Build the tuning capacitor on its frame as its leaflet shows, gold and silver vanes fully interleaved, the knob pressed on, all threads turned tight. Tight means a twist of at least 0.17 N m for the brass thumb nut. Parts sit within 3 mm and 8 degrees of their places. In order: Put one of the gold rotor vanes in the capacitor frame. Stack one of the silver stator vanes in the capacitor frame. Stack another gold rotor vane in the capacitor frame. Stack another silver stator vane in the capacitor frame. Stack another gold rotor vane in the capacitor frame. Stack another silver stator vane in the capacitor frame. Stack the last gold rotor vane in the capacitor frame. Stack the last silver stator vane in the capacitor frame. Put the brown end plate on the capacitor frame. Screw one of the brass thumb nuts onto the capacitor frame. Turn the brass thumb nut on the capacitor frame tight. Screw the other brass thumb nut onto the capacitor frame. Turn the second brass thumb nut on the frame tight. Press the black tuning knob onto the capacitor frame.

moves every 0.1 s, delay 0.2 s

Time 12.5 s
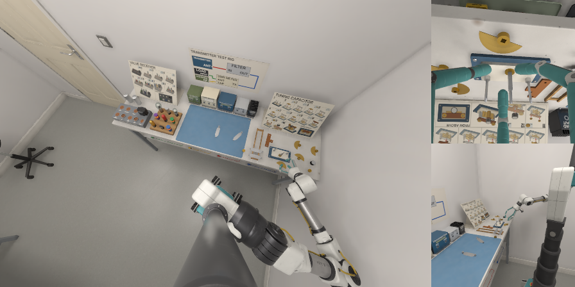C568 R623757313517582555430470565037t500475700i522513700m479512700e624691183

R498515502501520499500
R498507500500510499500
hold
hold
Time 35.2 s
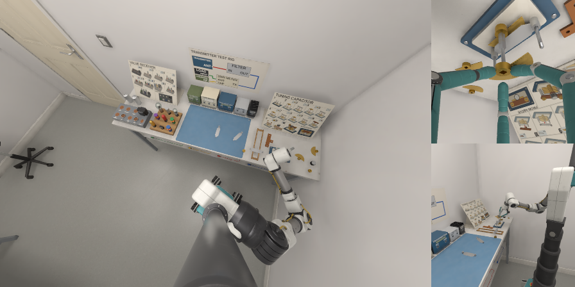C568 R625746333550580533494465594020t500482699i517509699m489506698e612719227

R499499501
hold
hold
Ri496497499
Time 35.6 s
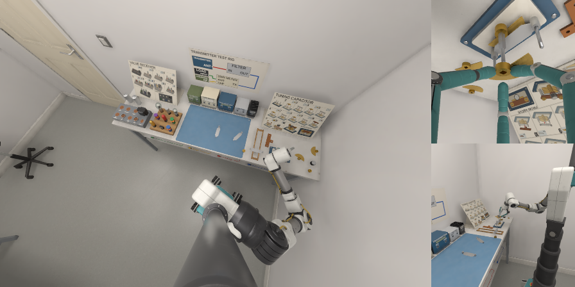C568 R625746333550580533494465594020t500482699i516509699m489506698e612719227

hold
hold
R497500500500503498500
R497500501500505497500
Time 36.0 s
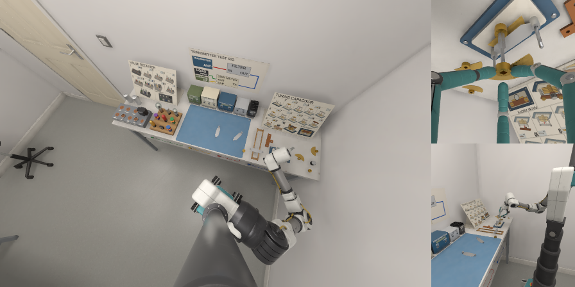C568 R625746333550580533493465594020t500482699i516509699m489506698e611718227

R496501501500506496500
R497502501501505497500
R498504500
R499507499
